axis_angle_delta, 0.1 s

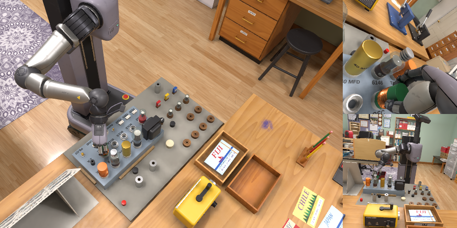R 377 -476 124, -1 -2 -100, 51 -86 2, 26, tips 13 20 104, 20 57 105, 5 60 104, -9 36 47. Base. Camera 733 -843 1089, -17 54 -82, 89 44 11

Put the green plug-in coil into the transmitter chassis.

position: -0.1 0.0 0.5; rotation: 0.59 0.81 -0.05 1.0; gripper: 1.1; thumb: 0.5 3.2 -1.4; index: -0.2 -1.6 -0.5; middle: 0.0 -1.6 -0.5; ring: 0.0 -0.1 0.0
base: 0.0 0.0 0.0
